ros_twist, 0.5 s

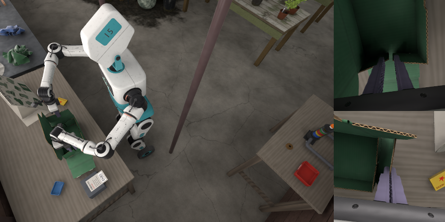R 509 -121 131, 9 0 -100, 2 -100 1, 2. L 508 144 77, 1 0 -100, -100 -1 -1, 21. Base. Camera 278 771 1329, -34 -39 -85, -85 52 10

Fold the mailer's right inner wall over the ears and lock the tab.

right_twist: {linear: {x: 0.000, y: 0.029, z: 0.013}, angular: {x: 0.00, y: -0.03, z: 0.00}}
right_gripper: {position: 0.021}
left_twist: {linear: {x: 0.000, y: 0.000, z: 0.000}, angular: {x: 0.00, y: 0.00, z: 0.00}}
left_gripper: {position: 0.025}
cmd_vel: {linear: {x: 0.000, y: 0.000}, angular: {z: 0.000}}
